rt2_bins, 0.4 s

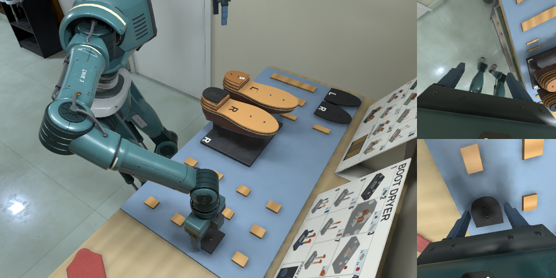R 335 -557 30, 1 0 -100, 56 83 1, 75. L 378 230 279, 1 1 -100, 30 -95 0, 92. Base. Camera 348 -972 786, -1 72 -70, 100 1 0

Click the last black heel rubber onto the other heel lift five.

0 128 128 128 126 128 128 132 128 128 128 128 128 128 41 128 128 128
